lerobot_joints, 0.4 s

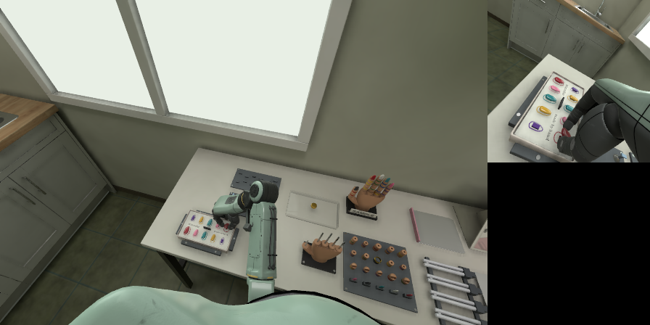R joints -37 7 106 37 -103 -58, 330 352 58, -9 -4 -99, -33 94 -1, 4, tips 19 39 148, 21 72 150, 8 52 85, -13 49 75. Torso joints 669. Base. Head 41 49. Camera 89 52 847, 50 44 -75, 66 -75 0
{"j1.pos": -37.3, "j2.pos": 6.9, "j3.pos": 106.4, "j4.pos": 37.2, "j5.pos": -102.6, "j6.pos": -58.0, "grip.pos": 3, "thumb_x.pos": 19.3, "thumb_y.pos": 39.4, "thumb_z.pos": 148.2, "index_x.pos": 21.2, "index_y.pos": 71.9, "index_z.pos": 150.2, "middle_x.pos": 8.2, "middle_y.pos": 52.3, "middle_z.pos": 85.3, "ring_x.pos": -13.3, "ring_y.pos": 48.8, "ring_z.pos": 75.4, "t1.pos": 669.3, "forward.pos": 0.0, "left.pos": 0.0, "turn_left.pos": 0.0, "pan.pos": 41.2, "tilt.pos": 48.6}

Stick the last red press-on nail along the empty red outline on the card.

{"j1.pos": -36.9, "j2.pos": 6.9, "j3.pos": 105.9, "j4.pos": 37.9, "j5.pos": -102.4, "j6.pos": -58.6, "grip.pos": 1, "thumb_x.pos": 19.4, "thumb_y.pos": 41.6, "thumb_z.pos": 147.7, "index_x.pos": 21.2, "index_y.pos": 70.0, "index_z.pos": 149.7, "middle_x.pos": 8.2, "middle_y.pos": 52.3, "middle_z.pos": 85.1, "ring_x.pos": -13.3, "ring_y.pos": 48.8, "ring_z.pos": 75.3, "t1.pos": 669.3, "forward.pos": 0.0, "left.pos": 0.0, "turn_left.pos": 0.0, "pan.pos": 41.1, "tilt.pos": 48.6}
